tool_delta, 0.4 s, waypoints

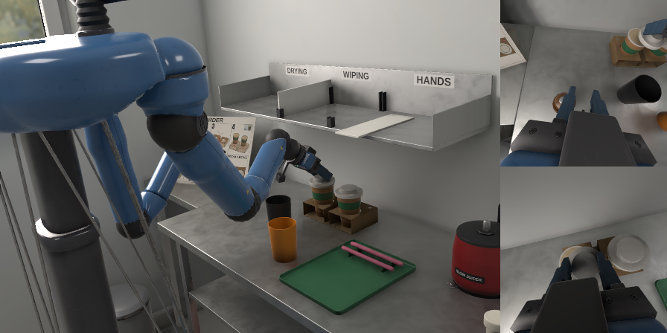R 179 565 1552, 62 68 39, 55 -1 -84, 50. L -113 558 1620, 63 71 31, 45 0 -90, 31. Base. Camera 724, -3 31 95, 99 10 0

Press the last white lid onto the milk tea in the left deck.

R512477517506500497499 L500500500 B500500500
